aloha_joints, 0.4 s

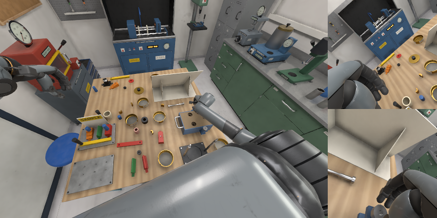R joints -6 42 -14 93 10 -51 54, 509 -459 964, 1 1 -100, 87 -50 0, 31, tips 18 23 123, 26 70 124, 6 71 124, -13 42 56. L joints 38 74 -21 129 67 -80 41, 546 216 1346, 1 0 -100, -97 26 -1, 26, tips 16 -25 124, 25 -68 124, 6 -68 125, -13 -40 67. Torso joints 901. Base. Head -22 54. Camera 118 -28 1646, 54 -22 -81, -38 -92 0
[0.663, 1.292, -0.371, 2.248, 1.173, -1.390, 0.722, 0.27, 0.016, -0.025, 0.124, 0.025, -0.068, 0.124, 0.006, -0.068, 0.125, -0.013, -0.040, 0.067, -0.112, 0.736, -0.236, 1.629, 0.176, -0.897, 0.945, 0.33, 0.018, 0.023, 0.123, 0.026, 0.070, 0.124, 0.006, 0.071, 0.124, -0.013, 0.042, 0.056, 0.901, 0.000, 0.000, 0.000, -0.390, 0.944]

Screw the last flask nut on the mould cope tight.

[0.660, 1.293, -0.370, 2.248, 1.172, -1.387, 0.720, 0.28, 0.017, -0.025, 0.124, 0.025, -0.068, 0.124, 0.006, -0.068, 0.125, -0.013, -0.040, 0.067, -0.031, 1.138, -0.483, 1.610, 0.944, -0.474, 0.198, 0.35, 0.017, 0.022, 0.123, 0.026, 0.072, 0.124, 0.006, 0.072, 0.124, -0.013, 0.041, 0.061, 0.902, 0.000, 0.000, 0.000, -0.390, 0.944]
